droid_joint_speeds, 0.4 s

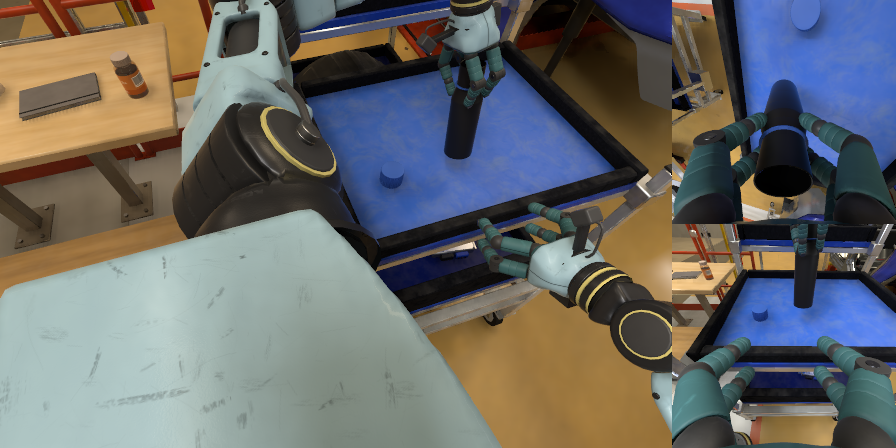R joints 60 5 -83 83 84 -30 62, 411 257 1079, 1 89 -45, 100 0 2, 68, tips 18 -42 131, 19 42 131, -19 42 131, -19 -42 131. L joints 47 85 -40 84 -83 86 93, 464 506 1133, 20 -20 -96, -7 97 -21, 31, tips 19 22 130, 19 -25 131, -19 -20 130, -19 19 130. Torso joints 838. Camera 76 70 1524, 17 52 -84, 95 -31 0

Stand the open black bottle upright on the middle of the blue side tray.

[-0.01, 0.07, 0.01, 0.07, -0.01, -0.01, 0.01, 0.39, 0.000, 0.000, 0.000, 0.000, 0.000, 0.000, 0.000, 0.000, 0.000, 0.000, 0.000, 0.000, 0.36, -0.57, -0.12, -0.80, -0.79, 0.07, -0.17, 0.86, 0.000, 0.000, 0.000, 0.000, 0.000, 0.000, 0.000, 0.000, 0.000, 0.000, 0.000, 0.000, 0.000]
